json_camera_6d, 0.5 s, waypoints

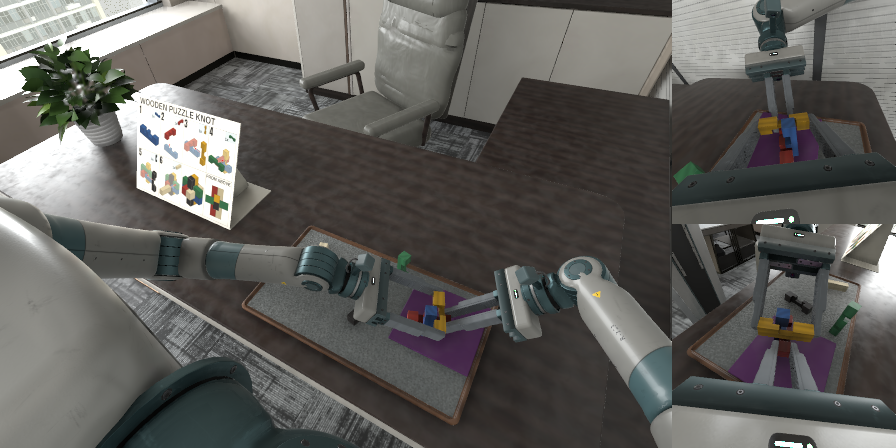R 231 199 757, -71 39 58, 16 -72 68, 21. L 201 177 738, 92 36 17, -16 72 -68, 87. Base. Camera 746, -8 -69 -72
{"right": {"position": [0.231, 0.199, 0.757], "rotation": [-0.681, -0.579, -0.449, 0.159, -0.715, 0.681], "gripper": 0.021}, "left": {"position": [0.201, 0.177, 0.738], "rotation": [0.364, -0.596, -0.715, -0.160, 0.716, -0.679], "gripper": 0.087}, "base": [0.000, 0.000, 0.000]}

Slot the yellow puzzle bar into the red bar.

{"right": {"position": [0.231, 0.200, 0.758], "rotation": [-0.685, -0.576, -0.445, 0.159, -0.715, 0.681], "gripper": 0.011}, "left": {"position": [0.196, 0.183, 0.748], "rotation": [0.364, -0.601, -0.712, -0.152, 0.716, -0.681], "gripper": 0.077}, "base": [0.000, 0.000, 0.000]}
